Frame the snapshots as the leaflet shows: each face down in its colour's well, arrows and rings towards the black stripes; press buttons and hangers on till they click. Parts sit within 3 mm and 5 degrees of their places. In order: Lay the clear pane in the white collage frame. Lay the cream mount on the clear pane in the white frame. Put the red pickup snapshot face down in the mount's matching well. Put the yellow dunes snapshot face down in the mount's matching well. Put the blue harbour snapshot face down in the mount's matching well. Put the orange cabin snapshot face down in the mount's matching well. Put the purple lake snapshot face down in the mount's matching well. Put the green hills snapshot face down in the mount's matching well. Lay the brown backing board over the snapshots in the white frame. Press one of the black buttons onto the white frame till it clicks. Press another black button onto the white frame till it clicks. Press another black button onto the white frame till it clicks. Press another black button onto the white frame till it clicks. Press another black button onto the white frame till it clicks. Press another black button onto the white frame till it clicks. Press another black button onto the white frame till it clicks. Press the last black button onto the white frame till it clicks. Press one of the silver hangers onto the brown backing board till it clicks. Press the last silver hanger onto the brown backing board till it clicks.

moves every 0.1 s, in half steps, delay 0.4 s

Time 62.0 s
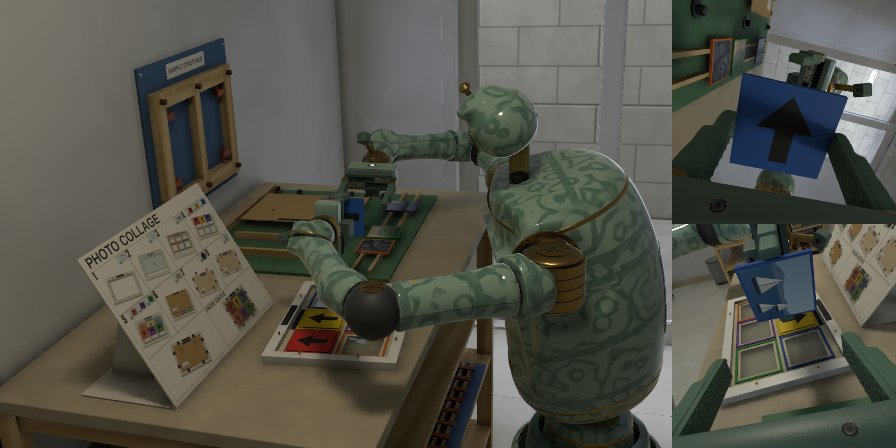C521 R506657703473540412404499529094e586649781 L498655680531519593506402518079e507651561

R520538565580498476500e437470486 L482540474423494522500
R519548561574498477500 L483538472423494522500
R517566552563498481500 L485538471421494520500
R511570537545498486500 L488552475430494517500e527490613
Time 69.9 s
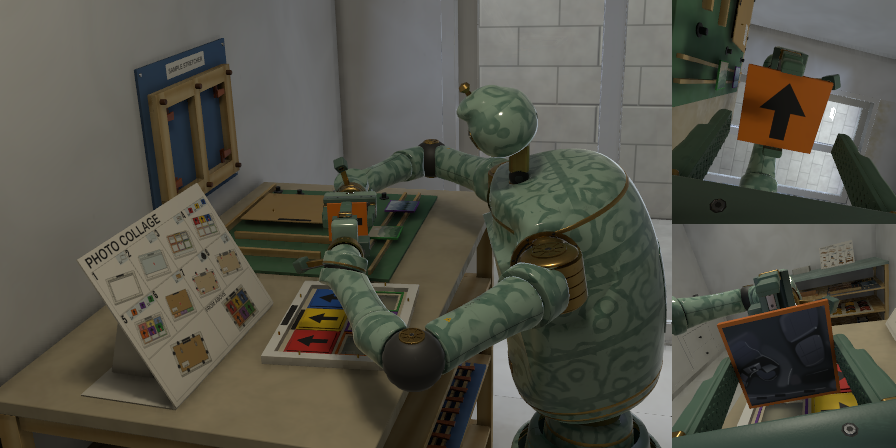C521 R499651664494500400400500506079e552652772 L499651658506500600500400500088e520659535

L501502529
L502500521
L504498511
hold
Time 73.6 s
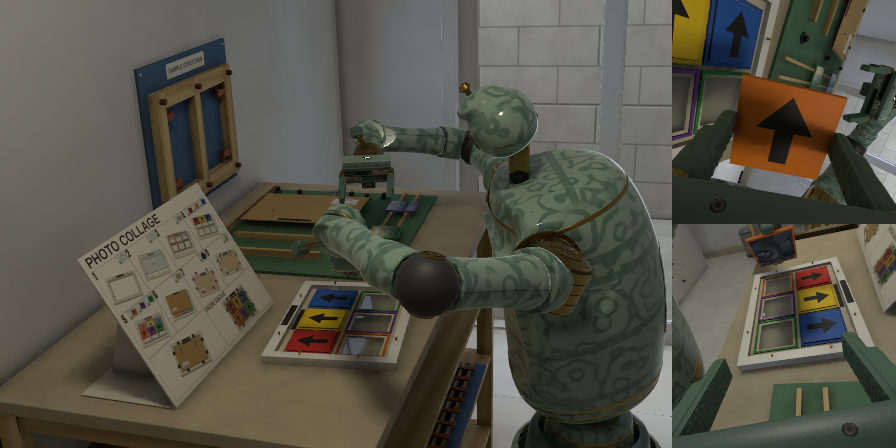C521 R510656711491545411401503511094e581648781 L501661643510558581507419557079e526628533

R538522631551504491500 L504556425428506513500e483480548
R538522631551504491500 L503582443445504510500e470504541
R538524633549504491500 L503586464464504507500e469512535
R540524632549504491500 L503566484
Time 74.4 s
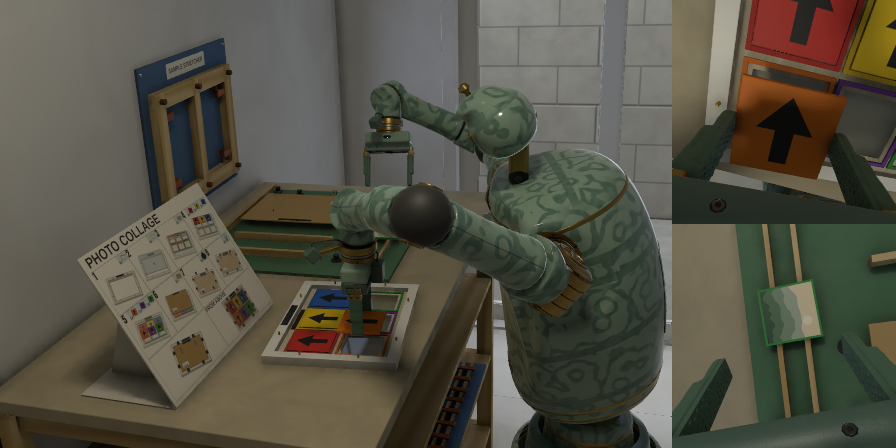C521 R525666767494592461402503521094e592649781 L503685615500600501521499598079e526608549

R517564560523502494500e529496495
R507554528513500498500
R503534507
R500514500
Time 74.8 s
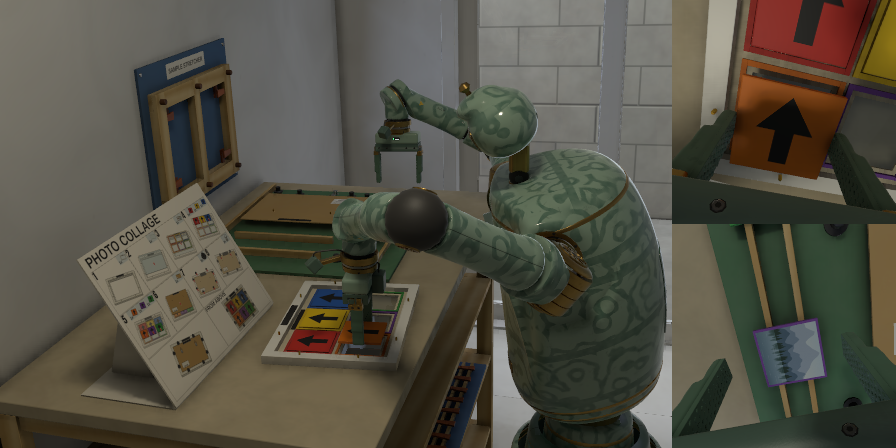C521 R532674793498600492403500524094e597648781 L503689615500600500521500598079e524610550

hold
hold
hold
R502512498 L500508500
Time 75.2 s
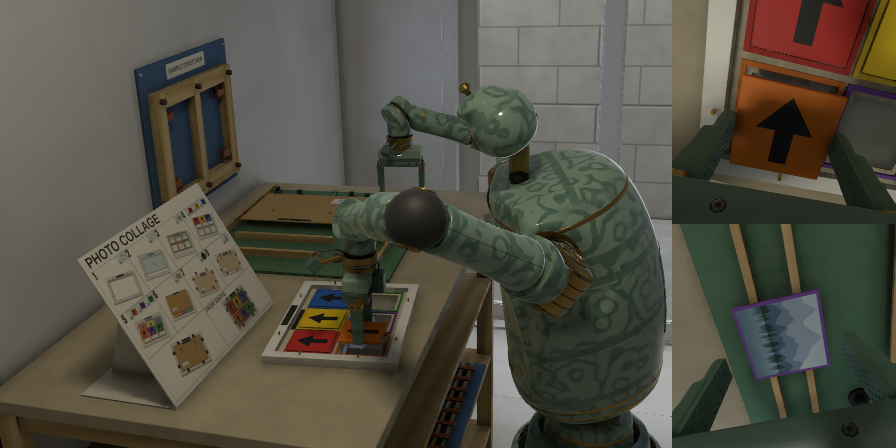C521 R534684799500600500403500525094e601648780 L503689615500600500521500598079e524610550

R500526498 L500518500
R500534498 L500524498498500502500
R500532498 L500522498
R502526498 L500516500
R500518498 L500512500
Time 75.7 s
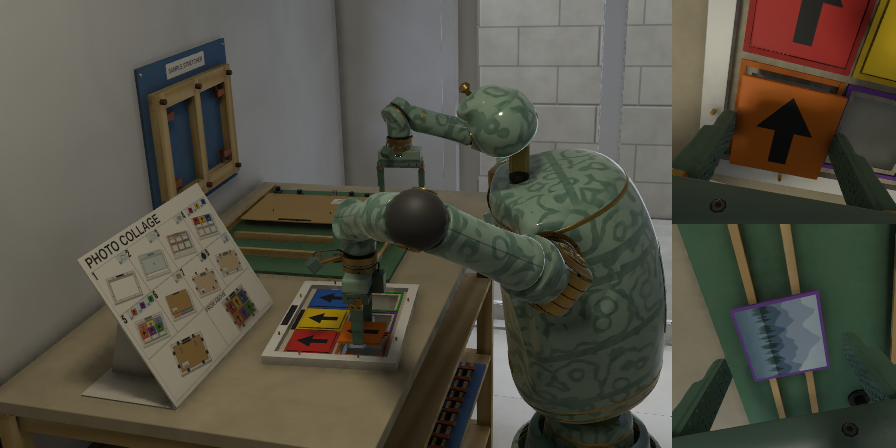C521 R534685799500600500403500525094e602648780 L503689615500600500521500598079e524610550

R500510500
hold
hold
hold
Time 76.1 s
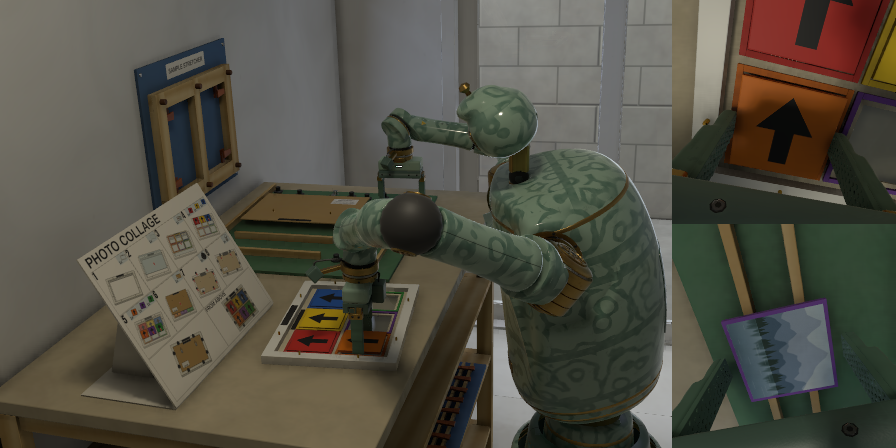C521 R534692798500600500403500525094e603649780 L503694615499600499521501598079e522612551

R502498498498500500480 L502500498500500500510
L502500498500500500507
hold
hold
hold
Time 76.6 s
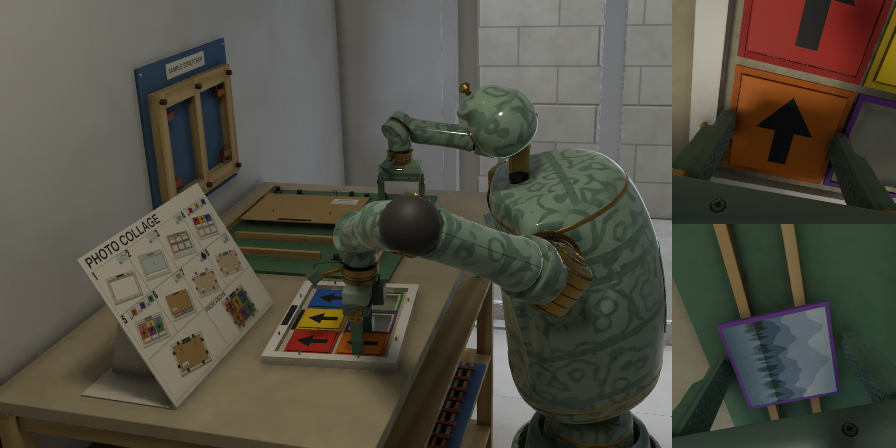C521 R534693798500600501403500525094e603649780 L503695615499600500521501598079e522612551

R500498500500500500493
R500498500500500500504
hold
R500490500 L500492500
R500470500 L500476500
R497444485495502503500 L499446504504500499500
R489418459487502506500 L500412512511500498500
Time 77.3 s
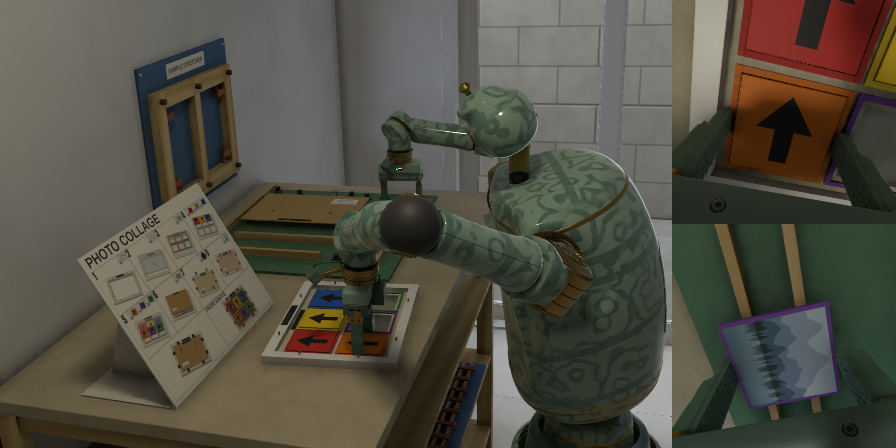C521 R534693798500600500403500525079e603649780 L503695615500600500521501598086e522612550

R478416425472500509500 L496404534528502493500
R466436388459500513500 L490418563553504488500
R458454366450502515500e479512502 L485436581568506482500e492552456
R456460357446502514500e485516503 L484446586575506482500
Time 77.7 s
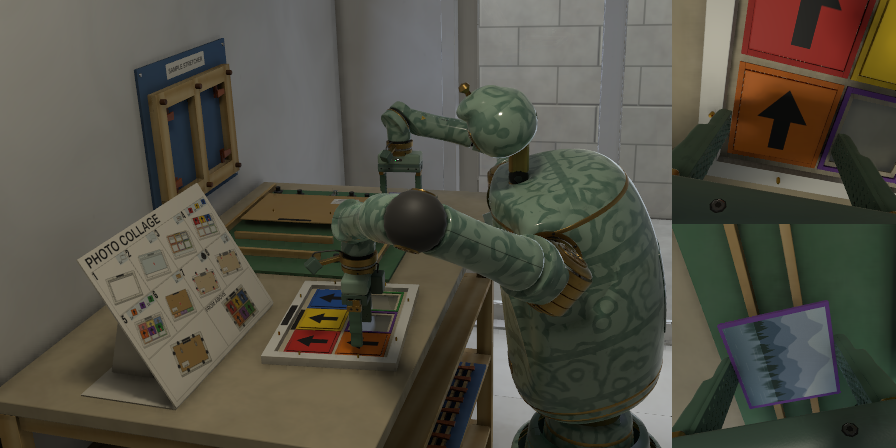C521 R533685796499600497403500526079e602648780 L503687616500600502521498598086e524610549

R456460357444502516500 L485450589577504482500
R458462358444502516500 L484452584575504482500
R458462356444502518500 L484454583575504480500
R456462357444502518500 L482456582575504478500
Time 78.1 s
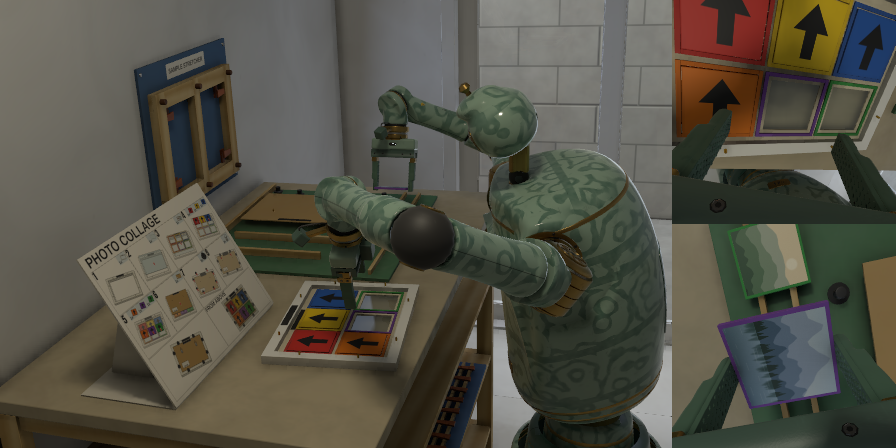C521 R526672772490594468404499526079e598648780 L500670629510591539522460589086e525614543

R457462360444502518500 L483458580575504478500
R457464362444502518500 L483460578575504478500
R457464362444504518500 L492468586565504480500
R459466362442504515500 L506480599547502487500
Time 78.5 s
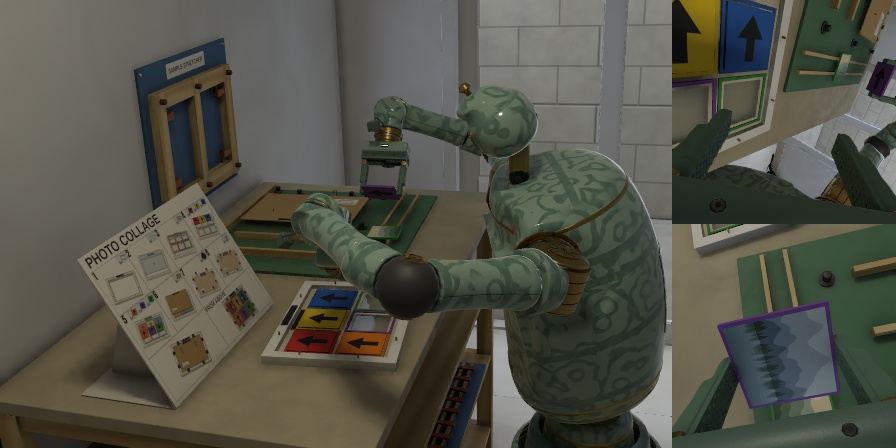C521 R517664742481574435404499527079e596650781 L497660648523556580515417554086e519632539

R460470366444504516500 L517488595528500491500
R463472373446502516500 L519494569
R468480392455504514500 L513500537
R476490424468504508500e448500496 L505502515
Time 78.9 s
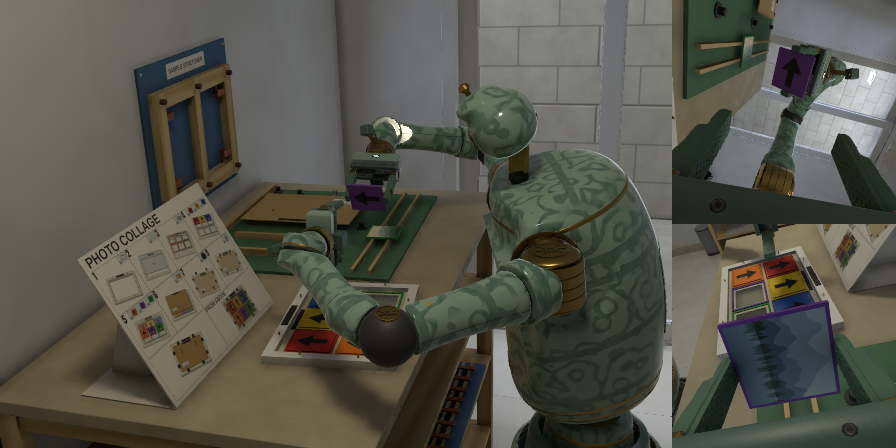C521 R508656712473541413404498529079e592650781 L495652665531509595503400508086e512656548

R487496459481502504500
R495496485
R501500496498502500500
hold
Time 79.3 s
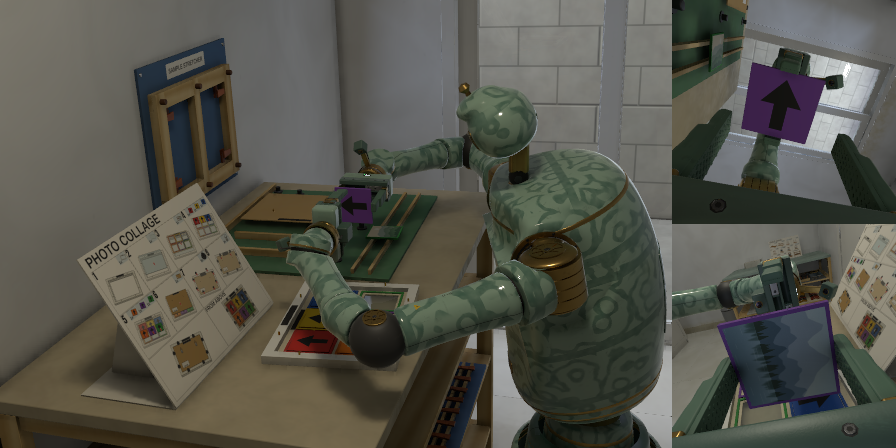C521 R501652688470506405405499530079e579650780 L497651678531500595500400500086e508663559

hold
L506500511500500500504
L512500523
L514500531500502500500
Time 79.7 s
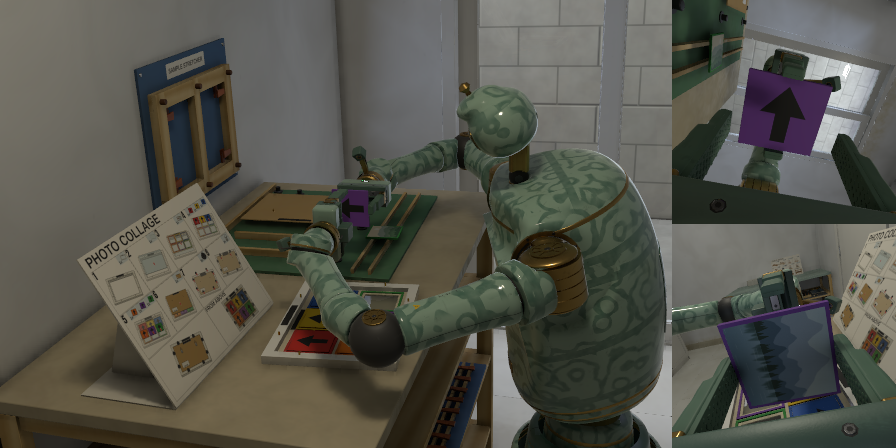C521 R500651684469500405405500531079e575650780 L497651678531500595500400500086e508663560

L514500531498502500500
L511500527
L510498522
L506498513
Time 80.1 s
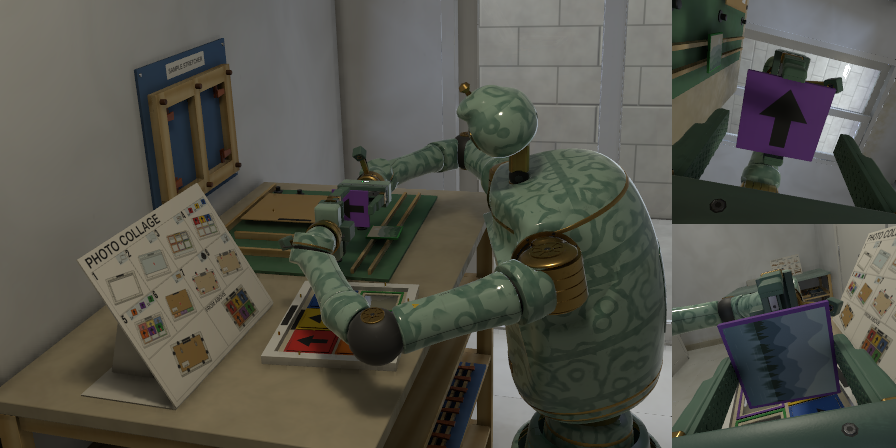C521 R500651684469500405405500531079e575650780 L499652681531500595500400500090e508663561

hold
hold
hold
L500500498500500500484
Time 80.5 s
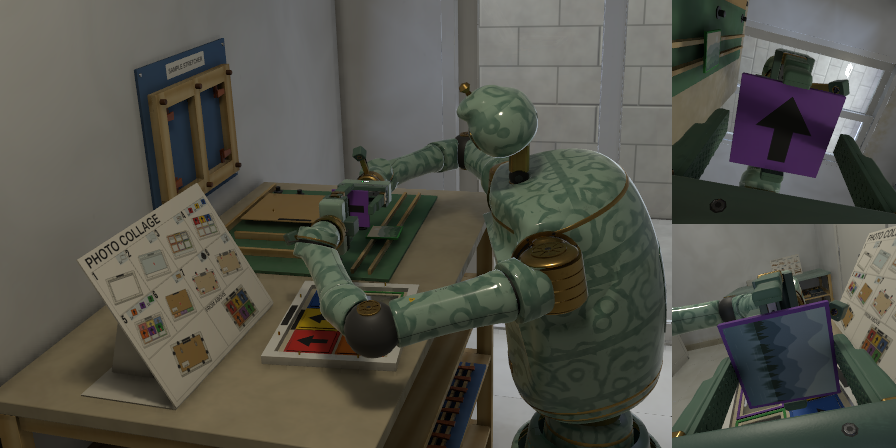C521 R500651684469500405405500531079e575650780 L501652687532501595499400501090e506662566

hold
hold
L502498500
hold
L502498500500500500493
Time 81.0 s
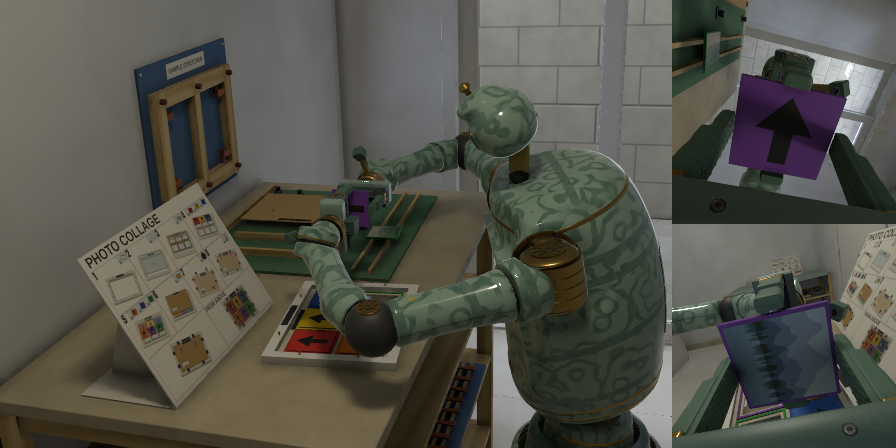C521 R500651684469500405405500531079e575650780 L501652687532501595499400501079e506662567

L502498500500500500504
R500500500
hold
hold
hold
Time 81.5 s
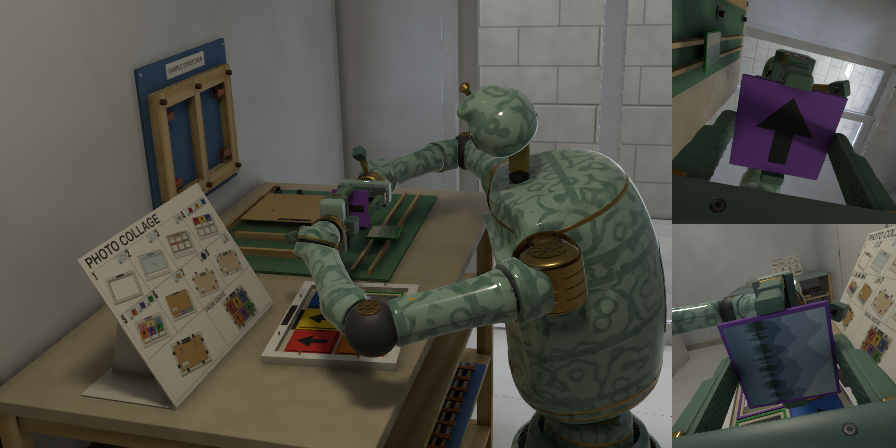C521 R500651684469500405405500531079e575650780 L501652687532501595499400501079e506662567

R500498500500500500515
hold
hold
R502500498
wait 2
R504498509
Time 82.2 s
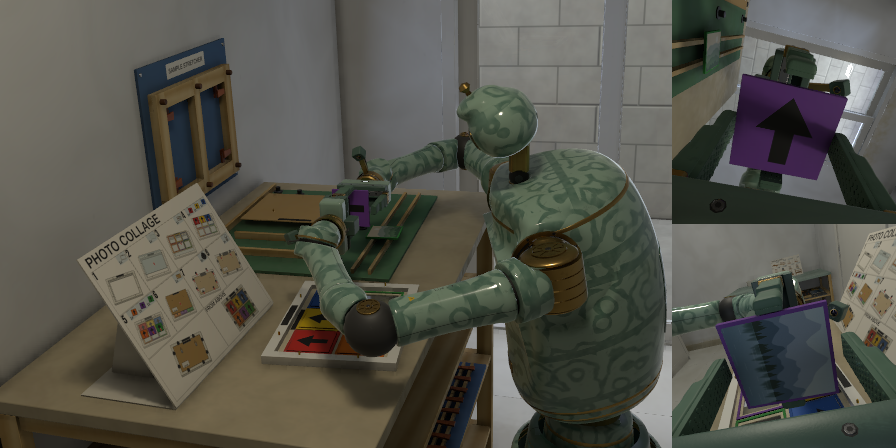C521 R500651684469500405405500531094e575650780 L501652687532501595499400501079e506662567

R511498527
R520502555511500498500 L498498489
R529508585530498493500 L493498474
R534514598549496487500 L494506454485500505500
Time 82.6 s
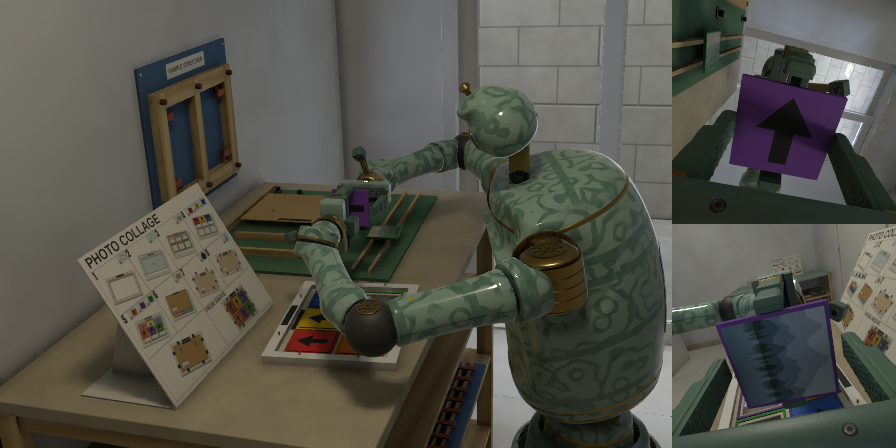C521 R500651684469500405405500531094e575650780 L501652687532501595499400501079e506662567

R532524598567496480500 L502518435461498515500
R530532599576498476500 L510526425439496521500
R528536599578500476500 L516532428428496523500e529338463
R530540601580498476500 L517536432425496522500e538338491
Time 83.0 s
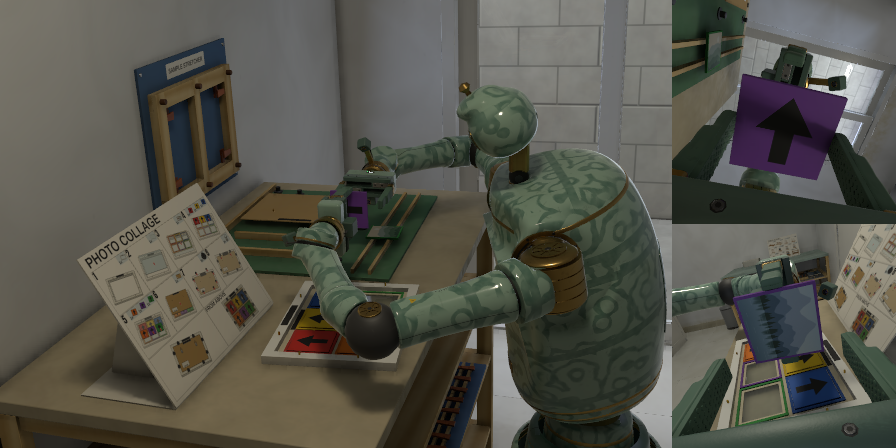C521 R505652698470514406405499530094e585650781 L500652684532502595500400503079e507662565

R531540604580498476500 L515540430423494522500
R531540606580498476500 L514542425423494522500
R533542606580496476500 L517542424421494522500
R530554599575496478500 L517544424421494522500
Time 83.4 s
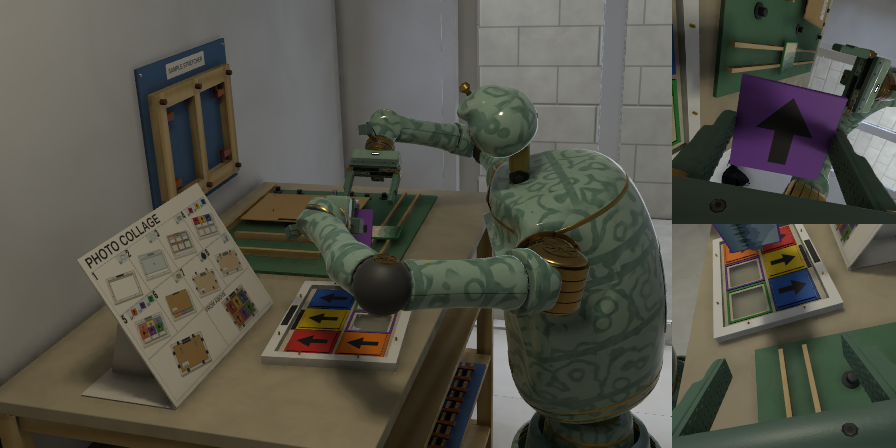C521 R511660719478564427404498528094e588649781 L502658669526547585513412545079e511637554

R527572584565498480500 L517544422421494520500
R519574559545498486500 L513558429430496517500e521452569
R509562528522498494500 L510582445445496512500e493494560
R503540505 L506586467466498508500e473522544
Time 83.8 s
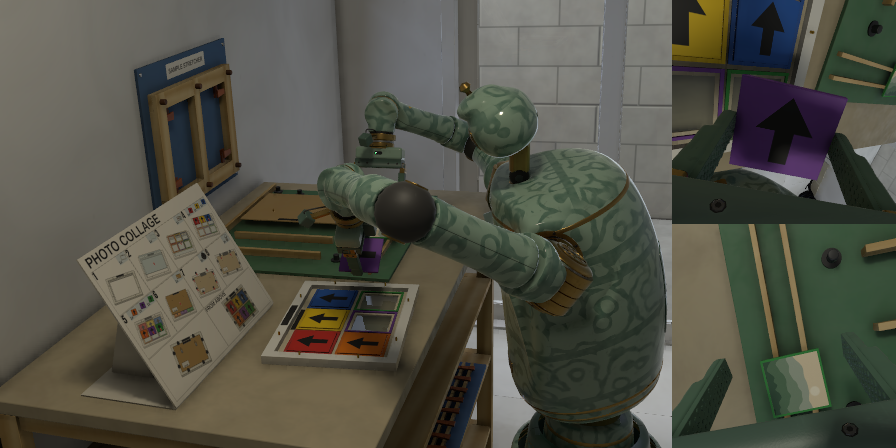C521 R517669742492596473403499525094e583646781 L505667652512588547521452585079e520609558

R500516498 L505566487485500503500
R502500498502500500500 L505538497
L504516501
hold
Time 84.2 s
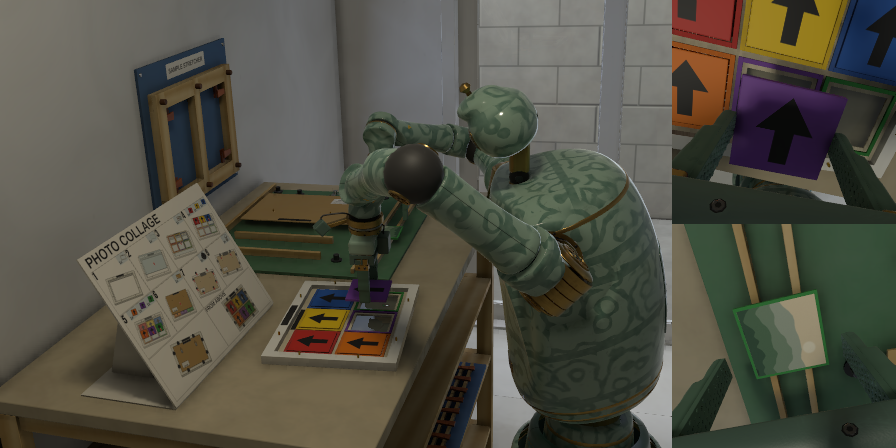C521 R520683752500600499403500524094e584648781 L507682639501600504520496598079e525599571

hold
hold
R500512500 L500508500
R500526500 L500518498
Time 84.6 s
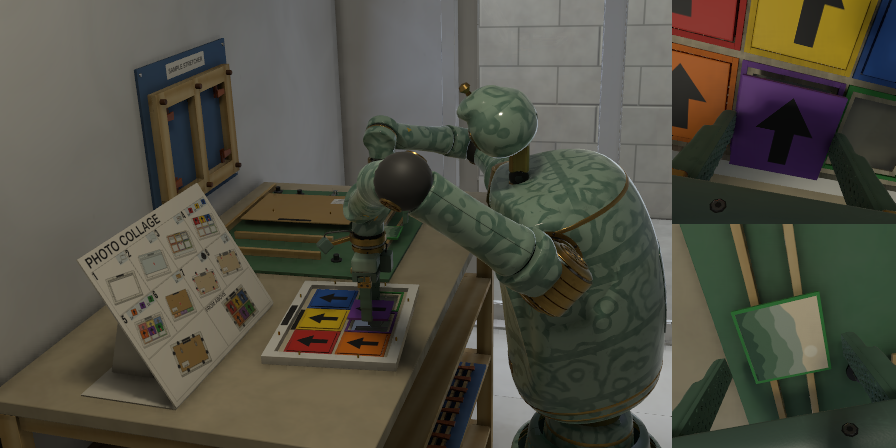C521 R520684752500600500403500524094e584648781 L508689638500600500520500598079e521602574

R500532500 L500522498
R502530500 L500520498500500502500
R502524500 L502516498
R502518500 L502512500
R500510498500498500500
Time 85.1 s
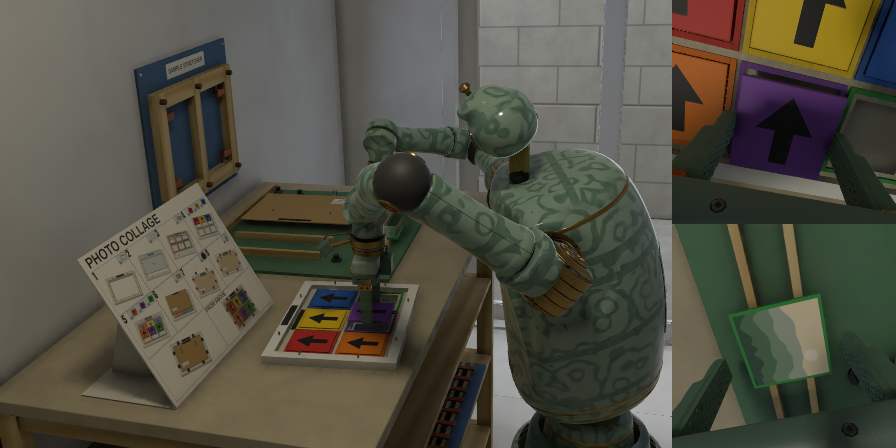C521 R520687752500600500403500524094e584649781 L508691638500600500520500598079e520603574

hold
R500498500500500500500
hold
R502498500500500500480 L500500500500500500510
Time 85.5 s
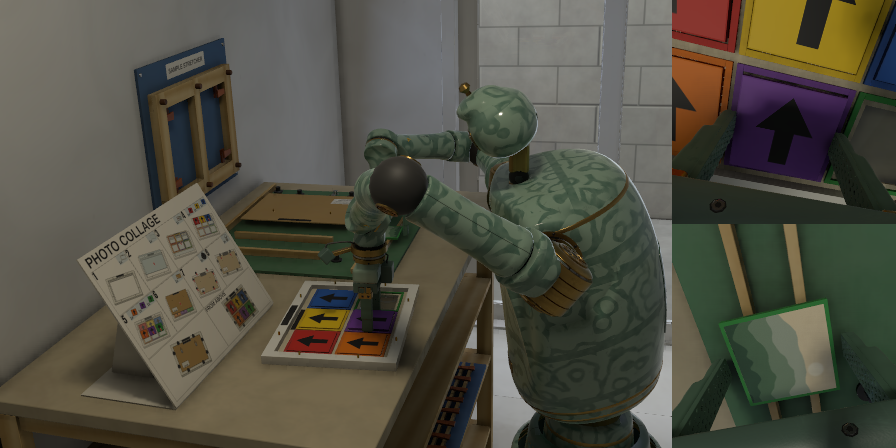C521 R520693752500600500403500524094e586649781 L508695638499600500521500598079e519605575

L500500500500500500507
hold
hold
hold
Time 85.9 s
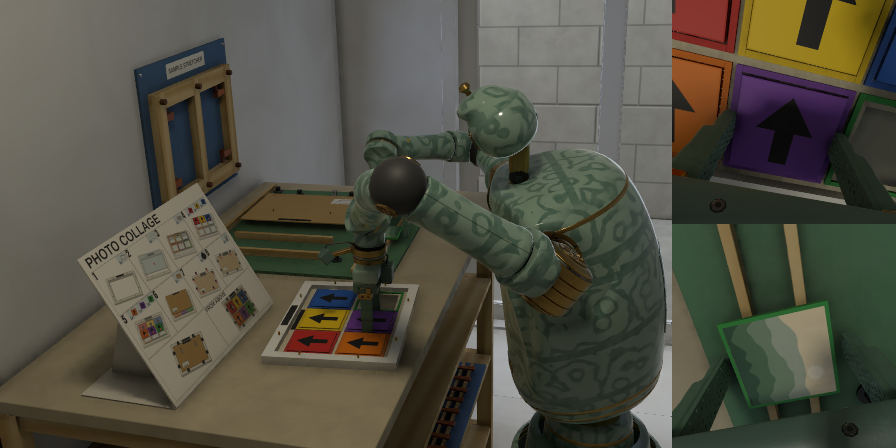C521 R520693752500600500403500523094e585649781 L508695638499600500520500598082e519605575

R500500500500500500493
R500500500500500500504
hold
R500496500 L500496498
R500482498 L500482498
R501462496498500502500 L502462500
R496432481489500504500 L499428506506500499500
R489412459477502506500 L496406511517502495500
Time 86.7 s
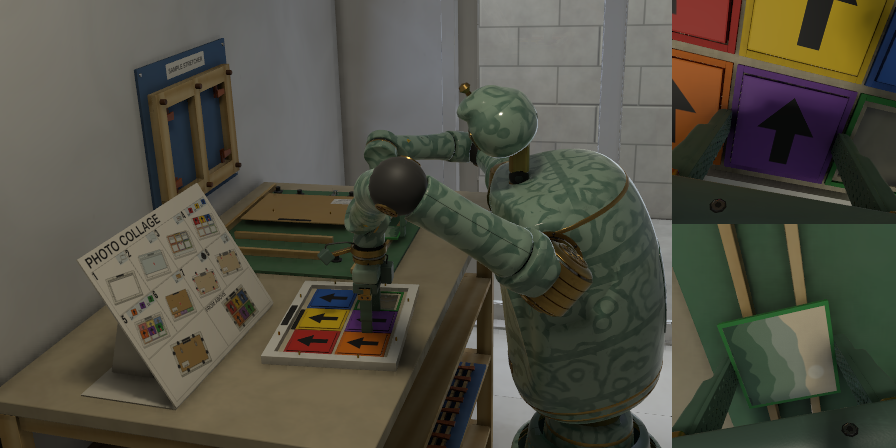C521 R520693752500600500403500523079e586649781 L508695638499600500520501598086e519605575

R478414425455502512500 L489412526541504489500
R467430396437502519500 L482434541562504485500
R463440383427504521500 L475448548573504481500
R464444379425504522500 L475452548575506482500e476588422
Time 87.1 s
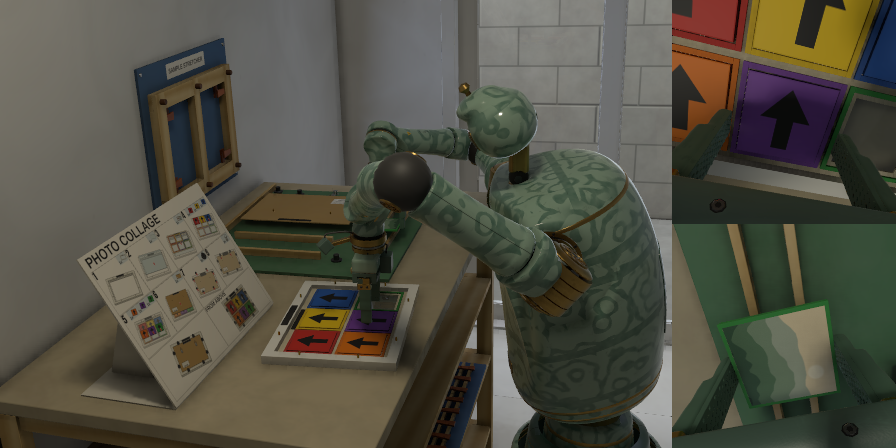C521 R520685750499600497403500523079e584649781 L507687638500600501520499598086e522602573

R464448381422504524500 L477452547577506482500
R465448383422504524500 L479452547577506480500
R465450385423504522500 L475454544575506478500
R466454390425502522500 L474456542574504477500
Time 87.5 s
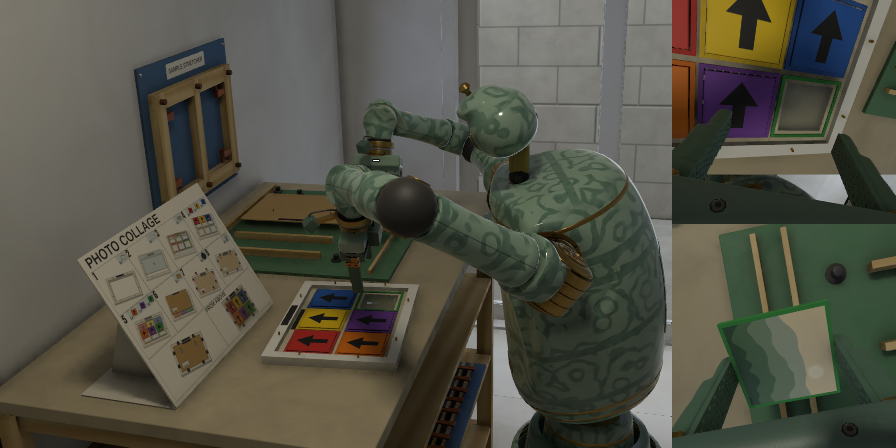C521 R514670731488590459403499525079e582647781 L504671646510591539521460589086e520610556

R469460396427504521500 L474456540574504477500
R473468407432504518500e468510498 L478460543572504477500
R478478435449504513500e468508498 L490472563556502482500
R485488461468506508500e476506497 L507482581537500489500
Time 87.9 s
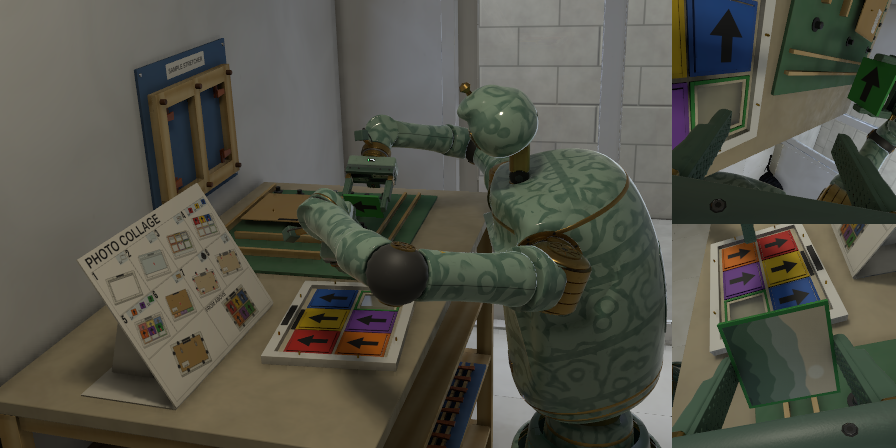C521 R506659706476553419404498527079e583649781 L499661656524556580516417553086e515633546

R495496483485504505500 L518490575520500494500
R499498494 L519496552
L512500525
hold
